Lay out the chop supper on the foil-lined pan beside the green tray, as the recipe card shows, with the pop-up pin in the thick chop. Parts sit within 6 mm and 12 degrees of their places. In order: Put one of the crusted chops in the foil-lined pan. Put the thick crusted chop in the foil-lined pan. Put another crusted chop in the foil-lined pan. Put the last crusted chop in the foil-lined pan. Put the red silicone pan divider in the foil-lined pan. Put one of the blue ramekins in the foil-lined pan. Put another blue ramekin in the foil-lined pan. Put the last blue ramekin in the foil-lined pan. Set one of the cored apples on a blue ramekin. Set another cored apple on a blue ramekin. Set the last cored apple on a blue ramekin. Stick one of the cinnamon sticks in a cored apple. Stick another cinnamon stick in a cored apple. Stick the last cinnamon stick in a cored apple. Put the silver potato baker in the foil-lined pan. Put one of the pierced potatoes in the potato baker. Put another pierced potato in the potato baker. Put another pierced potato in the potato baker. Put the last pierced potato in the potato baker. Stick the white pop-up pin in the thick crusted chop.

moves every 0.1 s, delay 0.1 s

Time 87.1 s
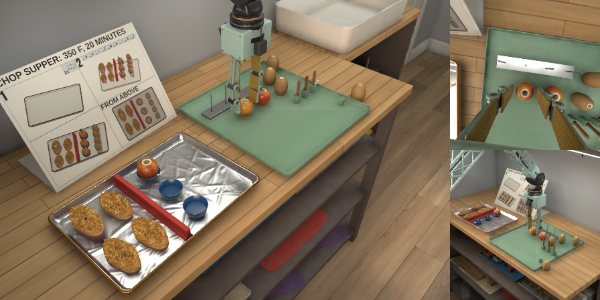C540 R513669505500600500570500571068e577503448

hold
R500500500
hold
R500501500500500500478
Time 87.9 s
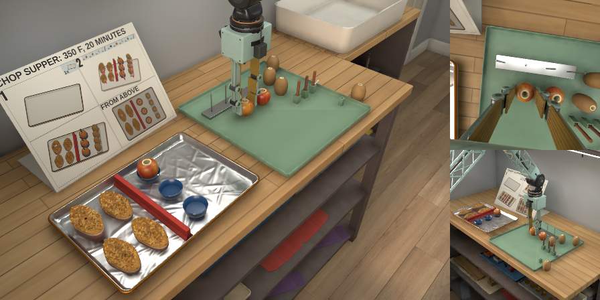C540 R513670505500600500570500571052e577504448

hold
R500498500500500500494
R499492497
R496486492
R488484479
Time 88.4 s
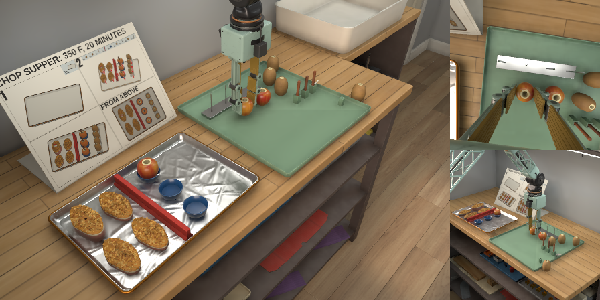C540 R513668504500600500570500571051e577503448

R480486467
R475489457500499499500
R473490453
R473492452499499500500
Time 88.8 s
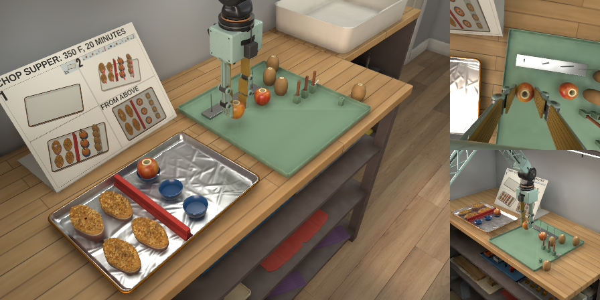C540 R505663490500600501570499572051e575499439

R473492453
R473493453499499500500
R473493452
R473494452499499500500
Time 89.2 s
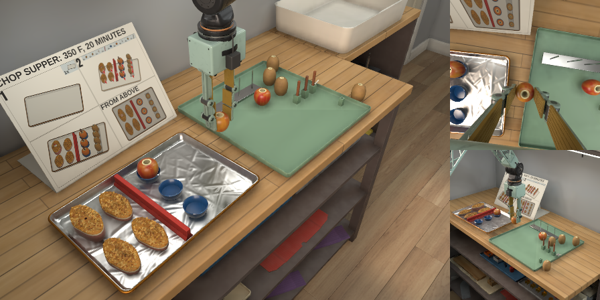C540 R493660471501600501569498572051e569496426

R472494452498499501500
R472495452498499501500
R473495452
R473495452499499501500
